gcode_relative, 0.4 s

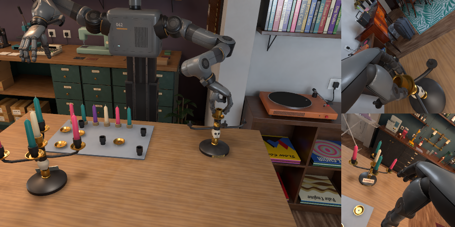R 523 -299 1254, 15 13 -98, 99 -8 14, 96, tips 17 -13 122, 29 106 123, 6 107 125, -18 107 121. L 505 467 1064, 0 -1 -100, 21 -98 1, 34, tips 17 -22 124, 26 -72 125, 6 -72 125, -13 -41 67. Camera 1568 351 1557, -89 -8 -44, -11 99 3

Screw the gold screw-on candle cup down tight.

T1 G91 G1 X0.2 Y0.4 Z0.0
T2 G91 G1 X-0.1 Y1.0 Z0.4 A0.0 B0.0 C0.0 S29.9
T2 M100 (thumb) -1.0 0.7 0.1
T2 M100 (index) 0.2 5.1 0.0
T2 M100 (middle) 0.0 6.0 0.0
